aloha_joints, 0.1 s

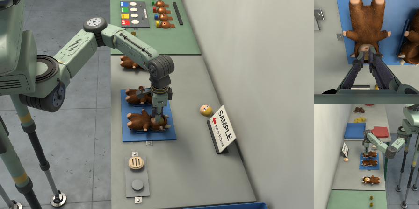R joints -61 95 80 125 -98 -94 -57, 623 -16 67, 4 -1 -100, 13 99 0, 11. Torso joints 619. Base. Camera 368 -729 899, 23 66 -71, 97 -24 8
[-1.056, 1.651, 1.400, 2.174, -1.706, -1.643, -1.003, 0.10, 0.619, 0.000, 0.000, 0.000]

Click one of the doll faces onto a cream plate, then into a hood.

[-1.054, 1.636, 1.429, 2.174, -1.686, -1.632, -1.000, 0.10, 0.617, 0.000, 0.000, 0.000]
